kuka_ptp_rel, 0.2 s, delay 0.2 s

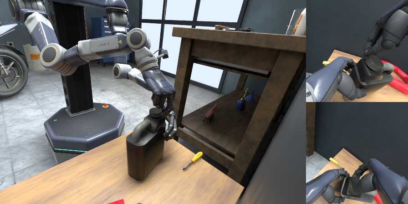R joints -8 62 -38 51 13 -74 37, 674 14 206, 1 0 -100, 100 1 1, 0, tips 26 49 116, 22 58 127, 7 60 126, -10 43 55, -23 43 50. L joints -17 30 21 56 50 -37 2, 665 11 116, 22 -85 -48, -97 -24 -2, 64, tips 16 -5 124, 22 -84 125, 4 -85 125, -12 -86 122, -28 -84 109. Torso joints 262. Camera 966 -333 453, -63 65 -43, 69 72 8

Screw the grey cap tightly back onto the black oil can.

R: PTP_REL {A1 0.07, A2 1.07, A3 0.41, A4 -0.21, A5 1.06, A6 -0.23, A7 -2.15}
R: GRIP(62.2)
R: SET_thumb({thumb_x -2.5, thumb_y -12.4, thumb_z 0.3})
R: SET_index({index_x 0.3, index_y 6.7, index_z -1.9})
R: SET_middle({middle_x 0.0, middle_y 3.6, middle_z -0.6})
R: SET_ring({ring_x 0.0, ring_y -1.2, ring_z 0.2})
R: SET_little({little_x -0.7, little_y 0.3, little_z -1.0})
L: PTP_REL {A1 -0.02, A2 -0.07, A3 0.02, A4 0.13, A5 0.01, A6 -0.03, A7 0.02}
L: GRIP(49.2)
